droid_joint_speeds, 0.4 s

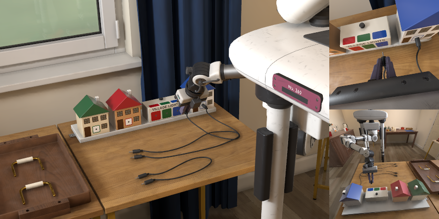R joints 54 97 -96 105 -114 61 59, 859 -11 71, 56 1 -83, 2 -100 0, 11. Torso joints 520. Base. Camera -672 776 878, 82 -38 -42, -44 -90 -4

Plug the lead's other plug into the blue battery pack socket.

[-0.10, -0.07, -0.07, -0.13, -0.09, -0.01, 0.08, 1.00, 0.000, 0.000, 0.000, 0.000]
